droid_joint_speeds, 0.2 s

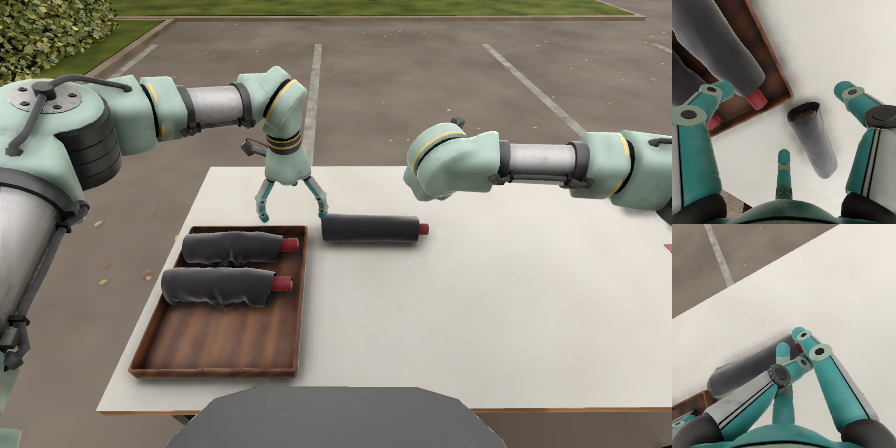R joints 93 35 -98 111 75 -103 -98, 625 -183 997, 70 -18 -69, -65 -57 -51, 30, tips 0 34 130, 13 13 155, -16 8 156. L joints 99 15 -108 68 -107 90 29, 621 93 944, 9 0 -100, 99 8 9, 121, tips 0 69 147, 59 -34 147, -59 -34 147. Torso joints 359. Base. Head 0 45. Camera 109 0 1396, 70 0 -71, 0 -100 0

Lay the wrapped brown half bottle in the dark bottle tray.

[0.17, 0.21, 0.05, -0.02, 0.73, -0.02, 0.02, 0.79, 0.000, 0.000, 0.000, 0.000, 0.000, 0.000, 0.000, 0.000, 0.000, -0.03, -0.21, 0.03, -0.11, -0.04, -0.05, 0.10, 0.14, 0.000, 0.000, 0.000, 0.000, 0.000, 0.000, 0.000, 0.000, 0.000, 0.000, 0.000, 0.000, 0.00, 0.00, 0.00]
